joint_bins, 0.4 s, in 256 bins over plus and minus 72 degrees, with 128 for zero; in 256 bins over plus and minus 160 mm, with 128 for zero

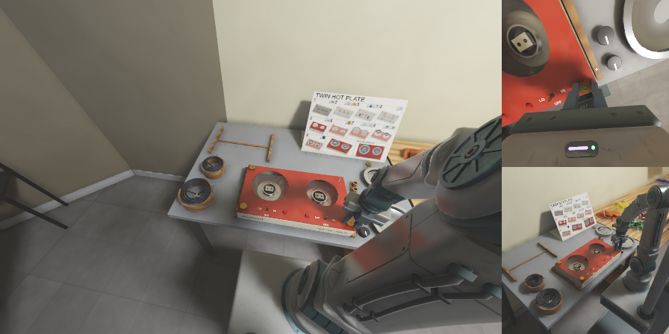R joints 22 -2 -8 143 0 39 -9, 295 -134 80, -1 1 -100, -35 -94 0, 23. Torso joints 424. Base. Camera 0 164 633, 65 11 -75, 17 -99 0

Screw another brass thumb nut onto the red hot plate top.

129 128 129 128 129 127 215 0 128 128 128 128
